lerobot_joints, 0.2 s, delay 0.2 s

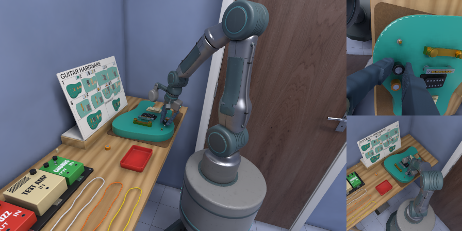R joints 30 1 140 12 28 54, 361 -166 73, 24 -3 -97, 97 -8 24, 23. Torso joints 99. Base. Camera 58 655 575, 26 -84 -47, -94 -34 9
{"j1.pos": 30.3, "j2.pos": 0.6, "j3.pos": 139.6, "j4.pos": 12.1, "j5.pos": 27.6, "j6.pos": 54.3, "grip.pos": 26, "t1.pos": 98.5, "forward.pos": 0.0, "left.pos": 0.0, "turn_left.pos": 0.0}

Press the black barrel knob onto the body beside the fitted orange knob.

{"j1.pos": 30.3, "j2.pos": 2.0, "j3.pos": 140.1, "j4.pos": 13.0, "j5.pos": 25.6, "j6.pos": 53.3, "grip.pos": 0, "t1.pos": 98.5, "forward.pos": 0.0, "left.pos": 0.0, "turn_left.pos": 0.0}
